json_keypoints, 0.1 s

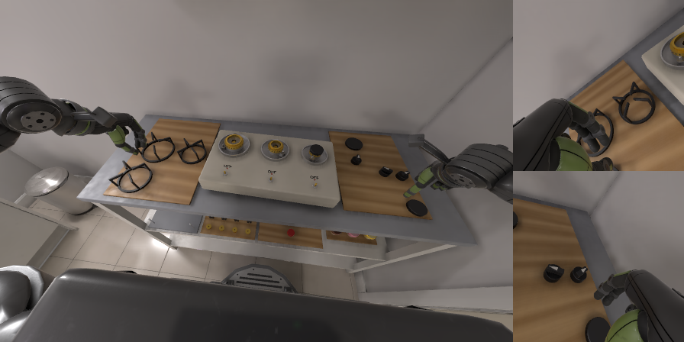R 410 -439 106, 1 2 -100, 67 -74 0, 69, tips 15 5 124, 24 89 125, 6 89 125, -10 40 66, -21 39 59. L 401 380 195, 0 0 -100, -100 -1 0, 13, tips 15 -33 124, 24 -61 125, 6 -61 125, -10 -40 66, -21 -39 59. Base. Camera 94 7 545, 59 6 -80, 10 -99 0
{"right": {"points": [408.3, -440.4, 225.9, 379.9, -405.4, 106.1, 439.6, -471.6, 105.8], "thumb": [15.0, 4.9, 124.3], "index": [23.6, 89.0, 125.4], "middle": [6.2, 89.0, 125.2], "ring": [-9.8, 39.8, 65.6], "little": [-21.3, 39.3, 59.4]}, "left": {"points": [400.7, 379.6, 315.3, 384.7, 379.8, 195.3, 417.3, 380.0, 195.4], "thumb": [15.2, -33.3, 124.3], "index": [23.9, -60.7, 124.9], "middle": [6.2, -61.1, 124.8], "ring": [-9.7, -40.5, 66.0], "little": [-21.4, -39.0, 59.5]}, "base": [0.0, 0.0, 0.000]}

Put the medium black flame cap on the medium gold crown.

{"right": {"points": [387.5, -487.8, 207.8, 360.0, -452.9, 87.7, 417.9, -521.2, 87.9], "thumb": [15.0, 4.7, 124.2], "index": [23.4, 89.1, 125.4], "middle": [6.2, 89.2, 125.2], "ring": [-9.8, 39.9, 65.7], "little": [-21.1, 39.3, 59.4]}, "left": {"points": [400.3, 379.5, 315.7, 384.3, 379.7, 195.6, 416.9, 379.9, 195.7], "thumb": [15.0, -33.8, 124.4], "middle": [6.2, -61.2, 124.7], "ring": [-9.7, -40.5, 65.3], "little": [-20.6, -39.0, 59.9]}, "base": [0.0, -0.2, 0.000]}
